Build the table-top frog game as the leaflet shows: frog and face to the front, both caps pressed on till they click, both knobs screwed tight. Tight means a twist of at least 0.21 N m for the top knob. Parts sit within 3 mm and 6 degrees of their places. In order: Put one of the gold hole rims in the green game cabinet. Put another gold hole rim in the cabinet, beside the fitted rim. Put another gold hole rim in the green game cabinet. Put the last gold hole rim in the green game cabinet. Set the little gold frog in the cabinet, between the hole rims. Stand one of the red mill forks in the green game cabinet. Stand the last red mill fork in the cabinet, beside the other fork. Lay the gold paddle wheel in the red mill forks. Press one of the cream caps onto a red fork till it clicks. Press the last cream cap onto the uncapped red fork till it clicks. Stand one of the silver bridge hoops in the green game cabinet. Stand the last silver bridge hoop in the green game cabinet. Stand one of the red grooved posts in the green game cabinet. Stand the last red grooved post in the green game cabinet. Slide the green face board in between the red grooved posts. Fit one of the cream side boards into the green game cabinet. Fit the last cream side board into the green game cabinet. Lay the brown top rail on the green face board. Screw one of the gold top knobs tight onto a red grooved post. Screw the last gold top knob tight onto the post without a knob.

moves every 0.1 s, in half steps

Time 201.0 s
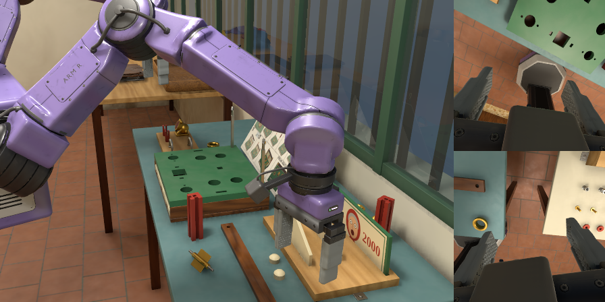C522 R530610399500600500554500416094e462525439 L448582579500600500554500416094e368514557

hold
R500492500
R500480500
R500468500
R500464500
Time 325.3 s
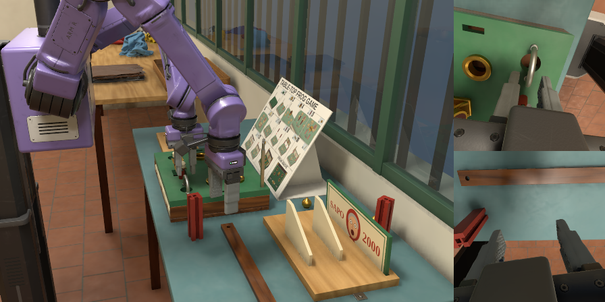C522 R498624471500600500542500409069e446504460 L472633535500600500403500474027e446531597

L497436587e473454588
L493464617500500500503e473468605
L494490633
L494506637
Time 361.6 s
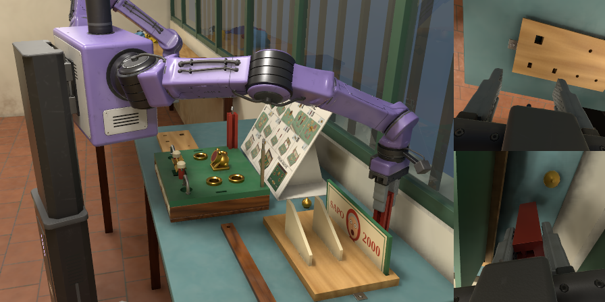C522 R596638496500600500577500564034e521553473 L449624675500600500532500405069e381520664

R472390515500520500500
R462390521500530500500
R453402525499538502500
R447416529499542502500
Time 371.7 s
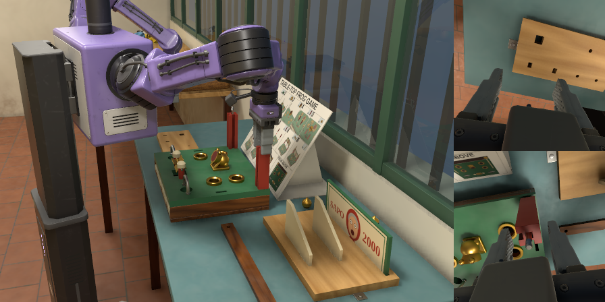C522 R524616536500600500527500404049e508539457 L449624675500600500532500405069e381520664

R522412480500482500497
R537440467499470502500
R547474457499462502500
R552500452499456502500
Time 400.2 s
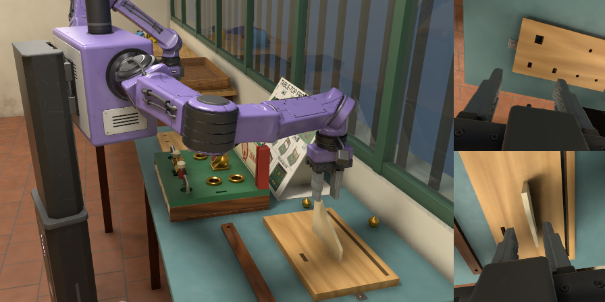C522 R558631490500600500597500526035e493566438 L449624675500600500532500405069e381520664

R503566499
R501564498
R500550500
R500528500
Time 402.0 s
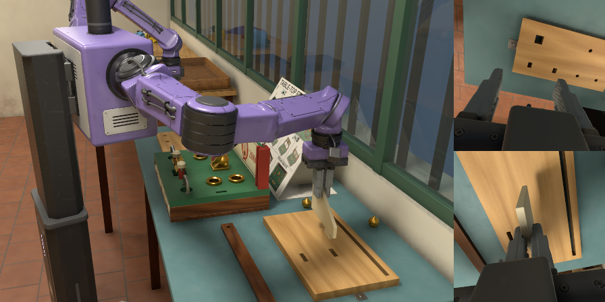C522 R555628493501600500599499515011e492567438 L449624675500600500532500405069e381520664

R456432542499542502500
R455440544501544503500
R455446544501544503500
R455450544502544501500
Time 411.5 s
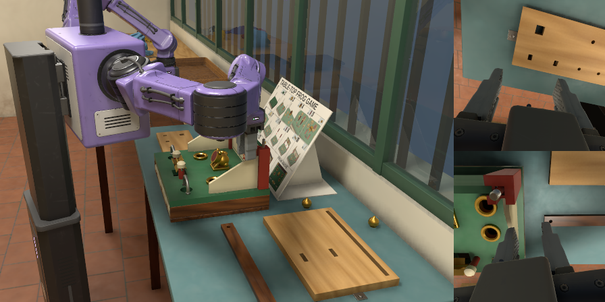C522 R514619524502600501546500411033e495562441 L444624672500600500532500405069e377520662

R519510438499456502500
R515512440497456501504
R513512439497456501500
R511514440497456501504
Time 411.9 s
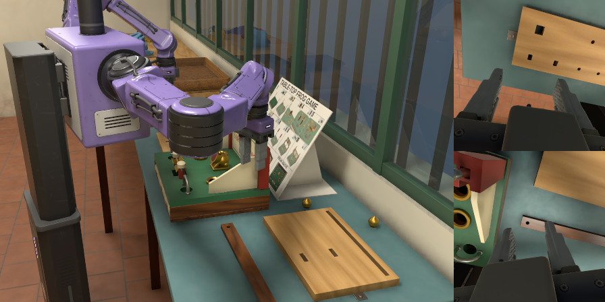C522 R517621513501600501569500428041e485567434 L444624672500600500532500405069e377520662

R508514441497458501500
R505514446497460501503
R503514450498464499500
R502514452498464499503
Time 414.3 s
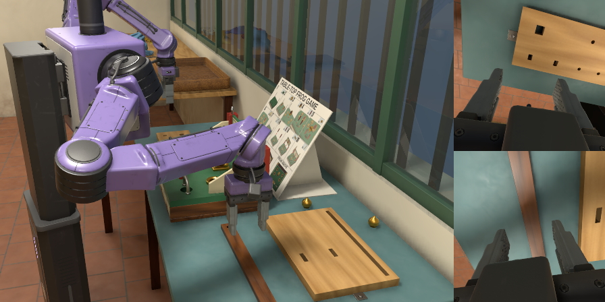C522 R511642470500600500596500527059e438584429 L444624672500600500532500405069e377520662

R501574498e511490497
R501576498e513490496
R501576498
R501574498
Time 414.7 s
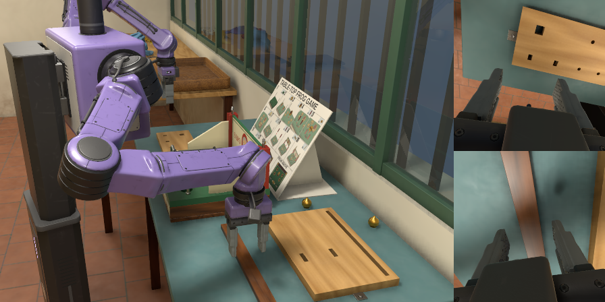C522 R512656470500600500596500527059e441582428 L444624672500600500532500405069e377520662

R500562500
R502546501
R502526501
hold
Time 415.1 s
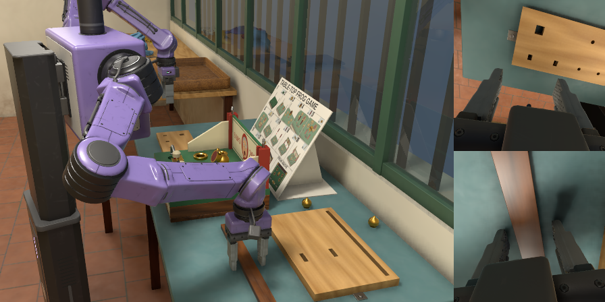C522 R512664470500600500596500527059e443584428 L444624672500600500532500405069e377520662

hold
R498498499500500500460
R498498499500500500460
R500500500500500500460
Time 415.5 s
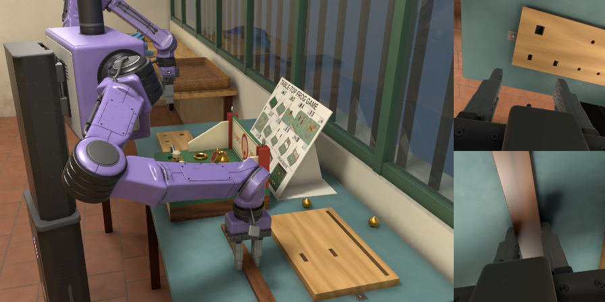C522 R512663469500600500596500527031e443584428 L444624672500600500532500405069e377520662

R500500500500500500469
hold
R500500500
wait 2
R500482500
R500462500e491494500
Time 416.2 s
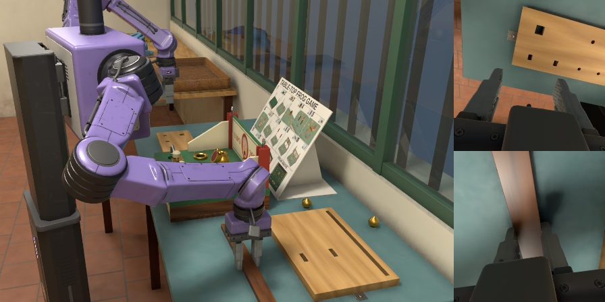C522 R512663469500600500596500527031e443583428 L444624672500600500532500405069e377520662

R501430503e488488498
R503406508e491482495
R504388513e502470492
R505380521e514468491
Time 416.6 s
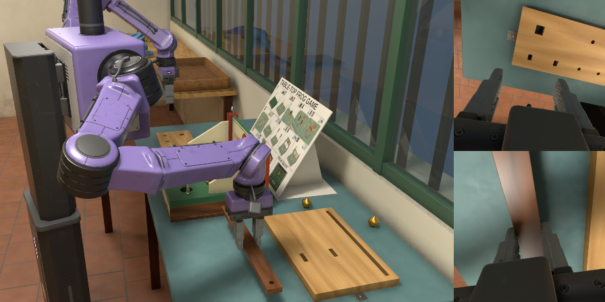C522 R512648471501600500596499527031e441580427 L444624672500600500532500405069e377520662

R509380531
R514382543
R517390558
R520396571
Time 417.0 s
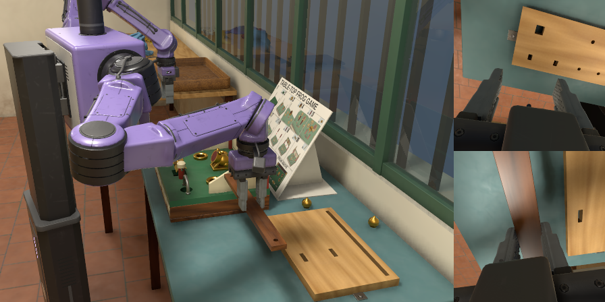C522 R514626477501600500596500527031e448574425 L444624672500600500532500405069e377520662

R520410587
R521422599
R522440610
R520454618502500501500
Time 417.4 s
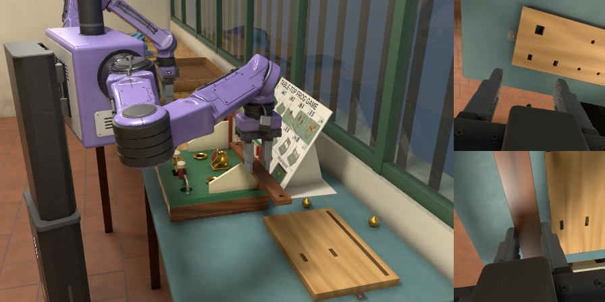C522 R518612494500600499596500527031e469567427 L444624672500600500532500405069e377520662

R515466623
R512474625
R509478626
R505480629
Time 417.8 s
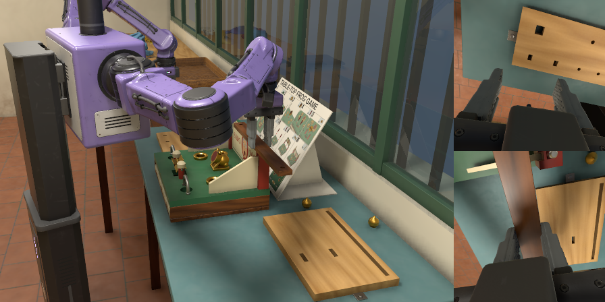C522 R521606516500600499596501527031e492562438 L444624672500600500532500405069e377520662

R501482629
R496482629
R493484627
R490484628503502499500
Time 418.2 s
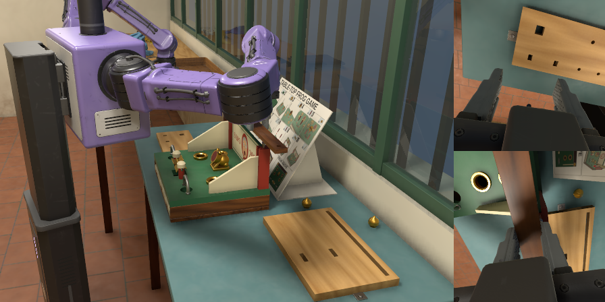C522 R520603539500600499596501527031e510557457 L444624672500600500532500405069e377520662

R486490628e558478618
R481496628e548484620
R478510621e538492619
R479522611e527500609
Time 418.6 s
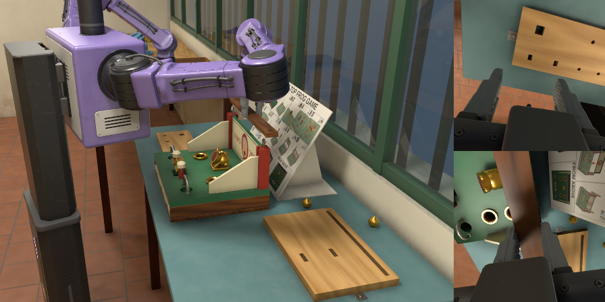C522 R517602562500600499597501526031e519554479 L444624672500600500532500405069e377520662

R484532579
R490534546
R496524516
R500512504
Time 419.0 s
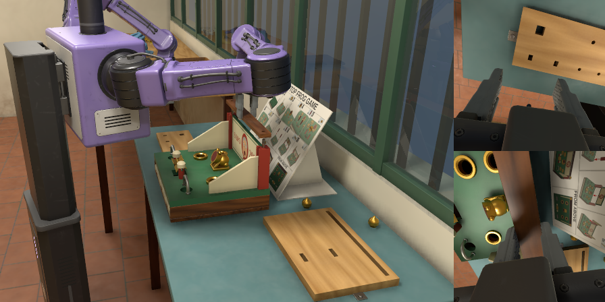C522 R515608573500600500597500526031e522555489 L444624672500600500532500405069e377520662

hold
hold
R500500500
hold
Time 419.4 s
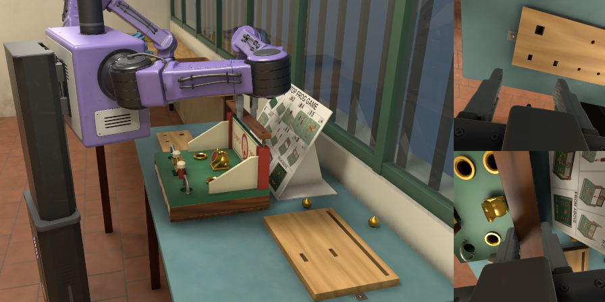C522 R515608573500600500597500526031e522555489 L444624672500600500532500405069e377520662

R502502496
R503504495
R503508495
R499512497
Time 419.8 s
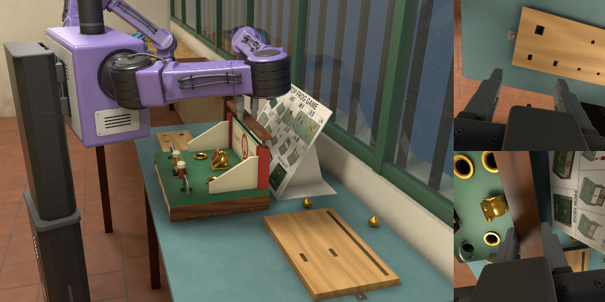C522 R515609573500600500597500526031e522556489 L444624672500600500532500405069e377520662

R498512499
R500512500
R500512500
R500512500
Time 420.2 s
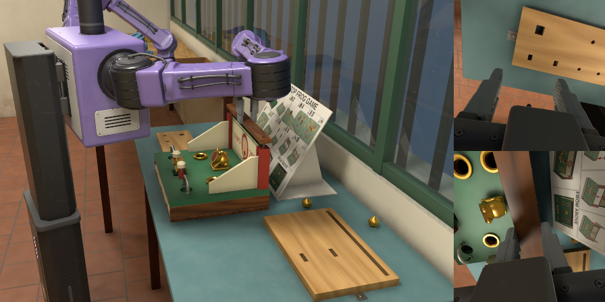C522 R515612573500600500597500526031e522557489 L444624672500600500532500405069e377520662

R500512500
R500512500
R500512500
R500512500
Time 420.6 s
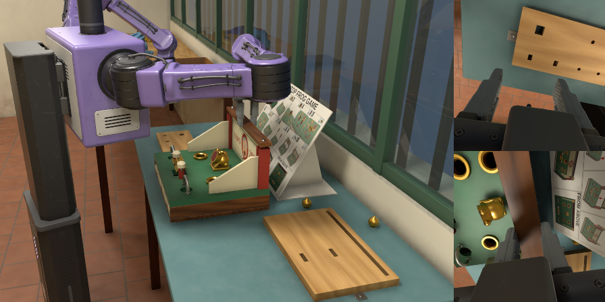C522 R515614573500600500597500526031e522558489 L444624672500600500532500405069e377520662

R500510500
R500510500e501514498
hold
hold
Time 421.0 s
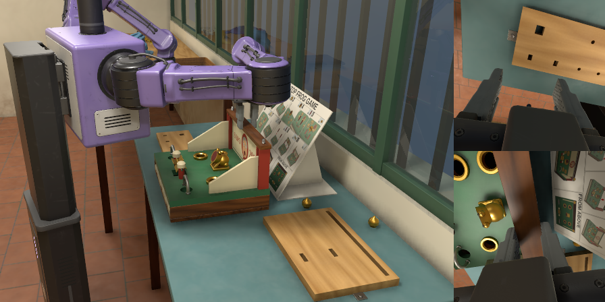C522 R515616573500600500597500526031e522560489 L444624672500600500532500405069e377520662

hold
R500502500500500500515
hold
hold
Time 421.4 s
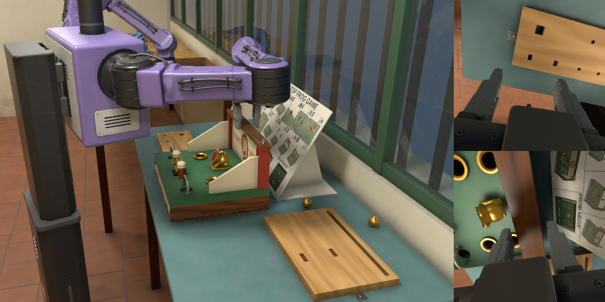C522 R515616573500600500597500526046e522560489 L444624672500600500532500405069e377520662

hold
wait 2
R500496500
R501482498
R502468496500498500500
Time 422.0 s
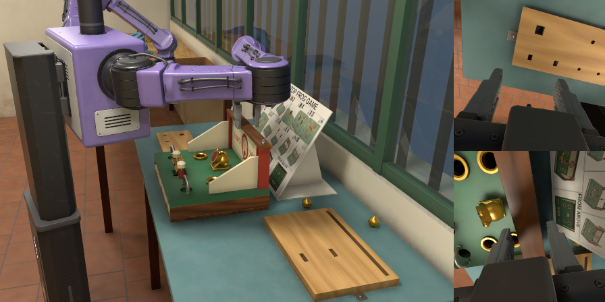C522 R515614573500600500597500526046e522559489 L444624672500600500532500405069e377520662

R509466487500484500500
R519474476500470500500
R526486466499460502500
R530492464499456502500e495518466
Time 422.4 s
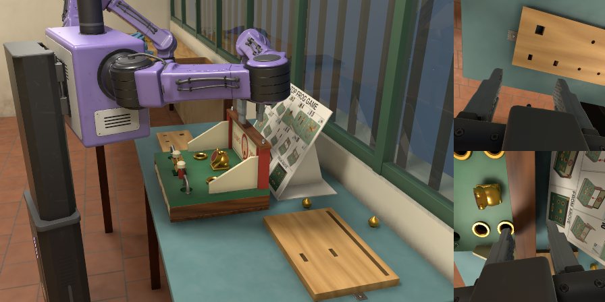C522 R519610568499600500590500543046e521558485 L444624672500600500532500405069e377520662

R528498463500456500500
R527500465500456500503
R527500465498456499500
R529498466498456499500
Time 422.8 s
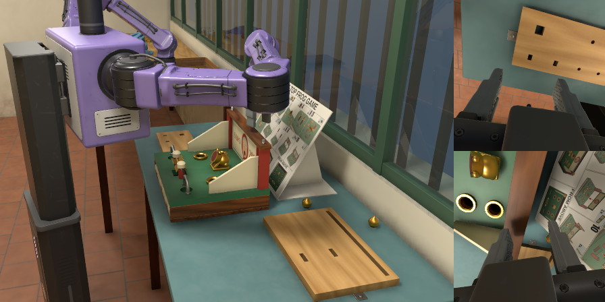C522 R524610562499600500574500567049e520561479 L444624672500600500532500405069e377520662

R530500464498456499500
R530502464501456498500
R527502465501458498500
R525502468500460500500e492514471
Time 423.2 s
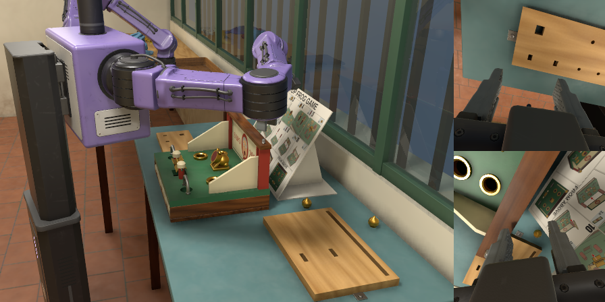C522 R529610555500600500554500584049e518562473 L444624672500600500532500405069e377520662

R523502469500462500500e490516479
R524502472500464500503e491514482
R524502472498466499500e492508480
R524502472498466499500e491508482
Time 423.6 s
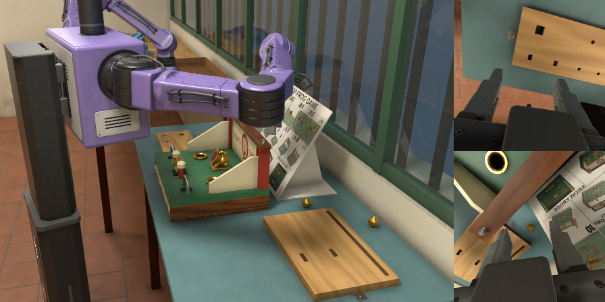C522 R533610550500600500533500594052e517565469 L444624672500600500532500405069e377520661

R525502470500462500500
R525502468500458500500
R527502465500456500500
R527502465500456500500
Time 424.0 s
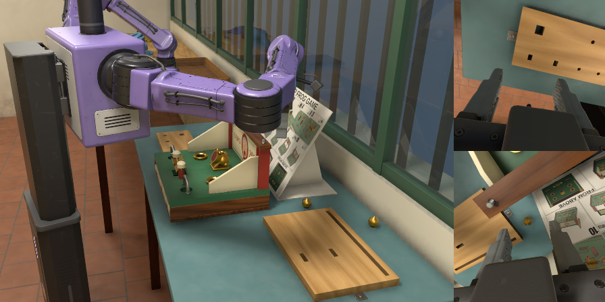C522 R538611544500600500507500600052e515566465 L444624672500600500532500405069e377520662

R528502463500456500500
R529502466500456500500
R530502464500456500500
R529502466500456500500
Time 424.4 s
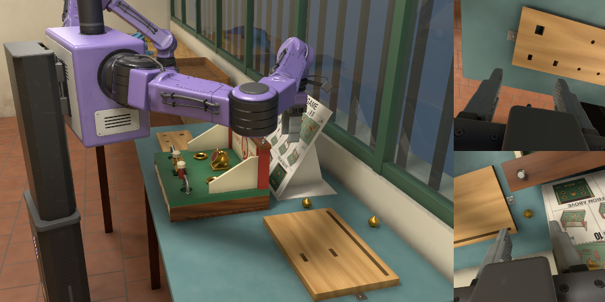C522 R543611538500600500479500598052e513567461 L444624672500600500532500405069e377520662

R527502465500456500500e489512483
R526502466500458500500
R522502471500464500500
R518502478501474498500
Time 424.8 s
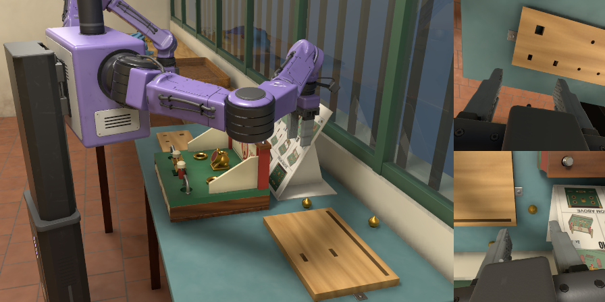C522 R548611532499600500455500589052e511568458 L444624672500600500532500405069e377520662

R511500488501486498500
R505500496498494499500
hold
hold
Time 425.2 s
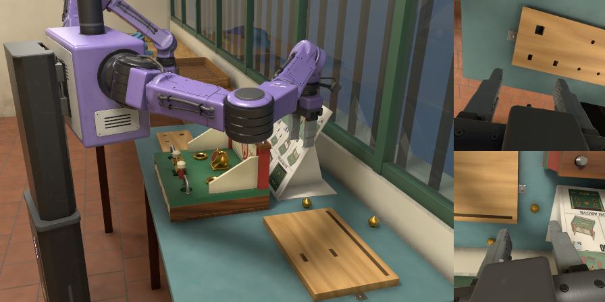C522 R549611531500600499451501587052e510568458 L444624672500600500532500405069e377520662

R500500500
B501500500
B509500500
B521500500
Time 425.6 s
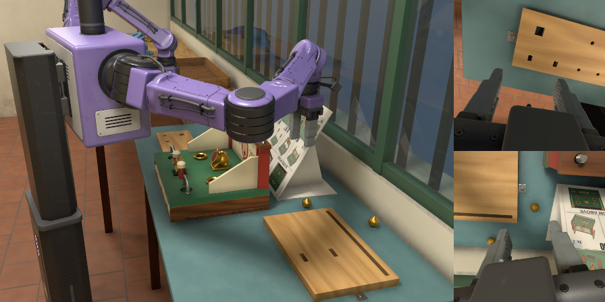C522 R550611531501600500452501587052e511568458 L446624673501600500532500405069e378520662

B529500500
B526500501
hold
hold
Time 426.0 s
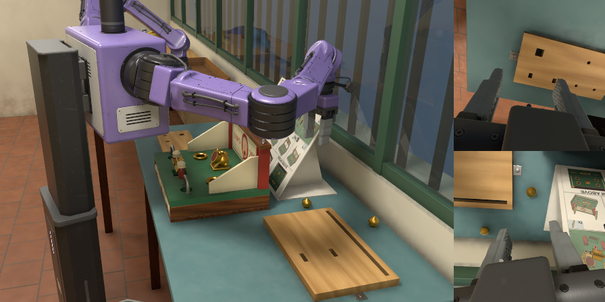C522 R560613538499600499451501587052e520568463 L455625679499600499532500405069e386520667

hold
hold
hold
hold
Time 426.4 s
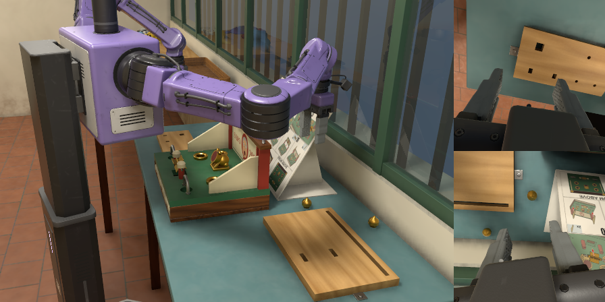C522 R558611536500600499451501587052e519568463 L453624677500600500532500405069e386520667

hold
hold
hold
hold
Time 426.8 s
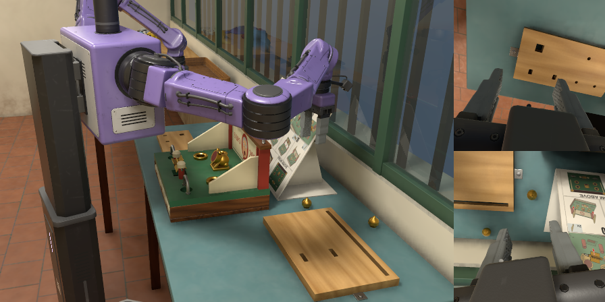C522 R557611536500600499451501587052e519568463 L453624677500600500532500405069e386520667

hold
hold
R500518500
R498538499
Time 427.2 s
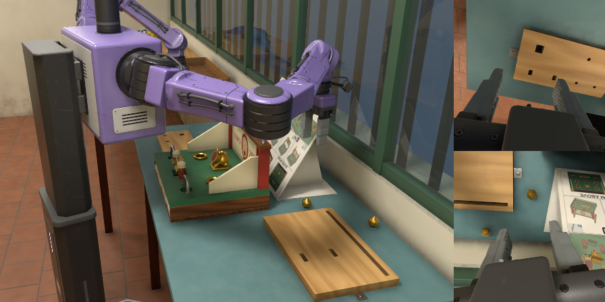C522 R558613536500600499451500587052e519569463 L453624678500600500532500405069e386520667

R496574498
R499598497
R501606498
R501594498e493530496
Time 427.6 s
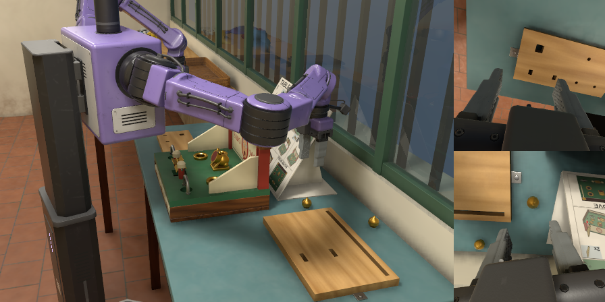C522 R558630536500600499451501587052e519572462 L453624677500600500532500405069e386520667

R498586499e496528503
R498580499e496526503
R498574499e496524503
R500566500
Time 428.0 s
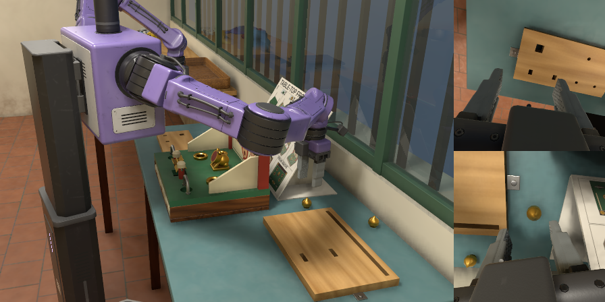C522 R558644536500600499451501587052e518577463 L453624677500600500532500405069e386520667

R500556500
R500546500
R498528499
hold
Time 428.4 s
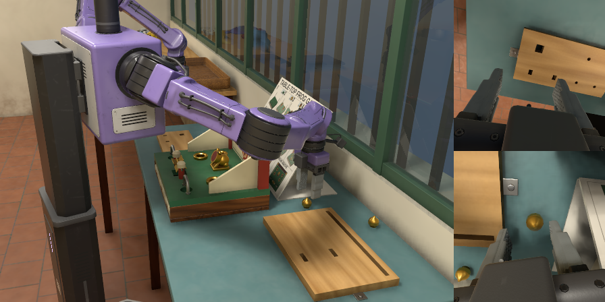C522 R558652536500600499451501587052e518580464 L453624677500600500532500405069e386520667

hold
hold
R500510500500504500500
R499524502500506500500
R499542502502510501500
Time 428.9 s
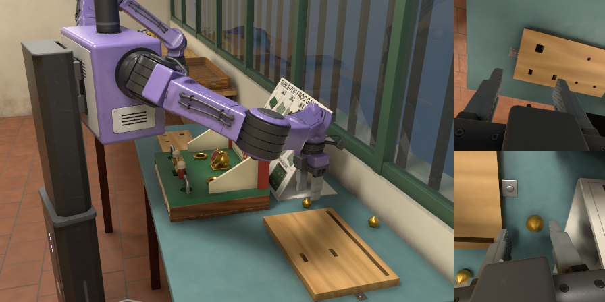C522 R557653536500600499453501588052e518581464 L453624677500600500532500405069e386520667

R499552502503510499500
R499552502
R497540501500504500500
R500522500
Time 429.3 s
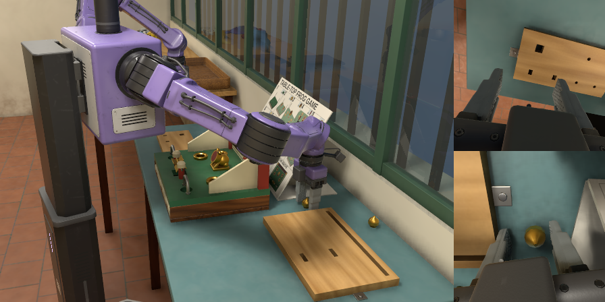C522 R557662536500600500457500590052e518583466 L453624677500600500532500405069e386520667

hold
hold
R500500500501500498460
R500500500501500498460
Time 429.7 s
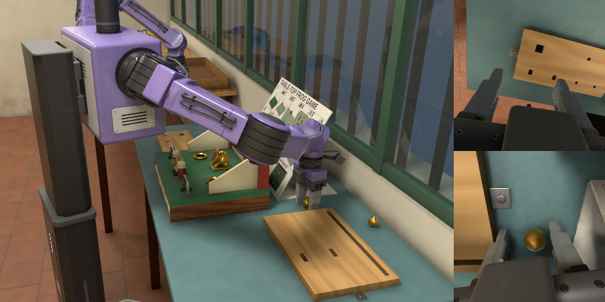C522 R557663536500600500458500591041e518584466 L453624677500600500532500405069e386520667

R500500500500500500460
hold
hold
hold
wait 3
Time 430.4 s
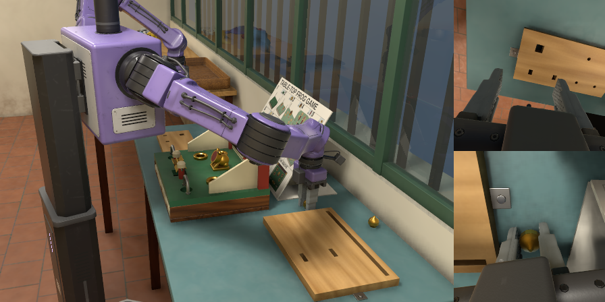C522 R557663536500600500458500591026e518584466 L453624677500600500532500405069e386520667

R500482500e497500494
R500460500e497492492
R500428500e497480485
R499404502e499468484
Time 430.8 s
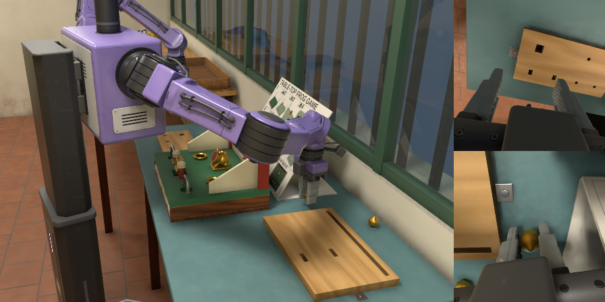C522 R557655536500600500458500591026e518582465 L453624677500600500532500405069e386520667

R497386501e502464488
R496376503500498500500e503462490
R497372505e504462493
R495372506499496502500e508464502
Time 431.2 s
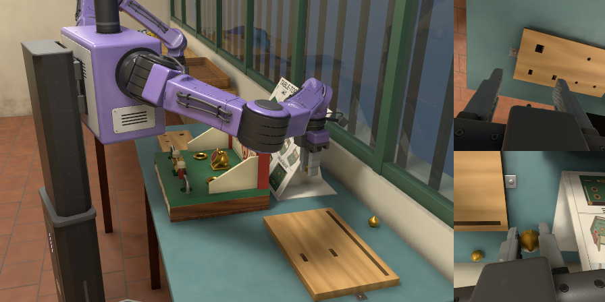C522 R557633537501600501457500590026e518575462 L453624677500600500532500405069e386520667

R493372510499496502500e509466505
R487374516499494502500
R475390534500486500500
R460410556500476500500
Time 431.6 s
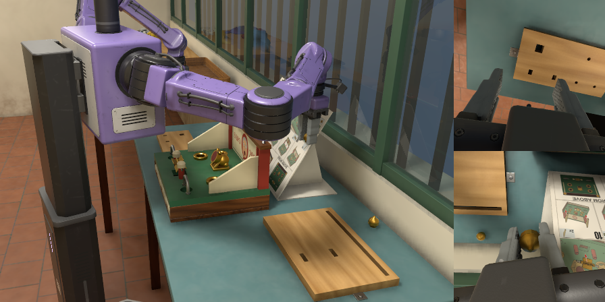C522 R554612541500600501451500587026e520569463 L453624677500600500532500405069e386520667

R443438579497466501500
R431458593497460501500e536494566
R426470599499458502500e535500579
R425474601502456501500
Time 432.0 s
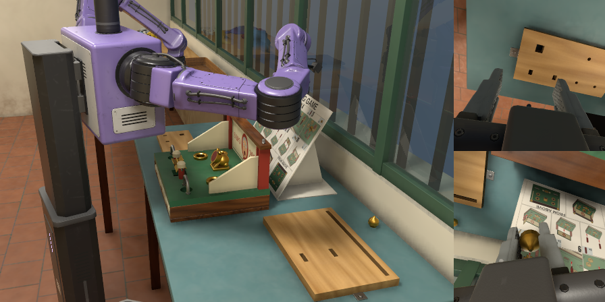C522 R542604557500600499432500573026e526567475 L453624678500600500532500405069e386520667

R425474601502456501500
R423476600500456500500
R425474601500458500500e520490601
R426474599500458500500
